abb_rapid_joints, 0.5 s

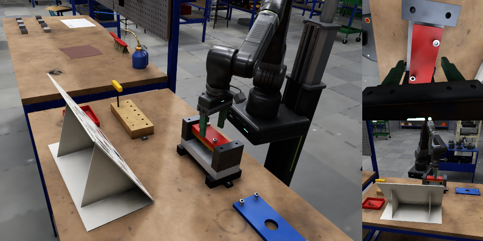R joints -40 32 84 0 64 -71, 474 267 144, 0 0 -100, 93 36 0, 76. Torso joints 457. Base. Camera 881 934 624, -35 -78 -51, -93 37 6
MoveAbsJ [-40.4,31.8,84.0,-0.1,64.0,-70.5], vmax, fine, tool0;
g_MoveTo 75.9;
Set_torso [457.0];
Set_base [0.0,0.0,0.0];

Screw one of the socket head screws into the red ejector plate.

MoveAbsJ [-38.4,28.8,85.7,0.1,65.5,-131.3], vmax, fine, tool0;
g_MoveTo 20.0;
Set_base [-0.1,0.2,0.0];
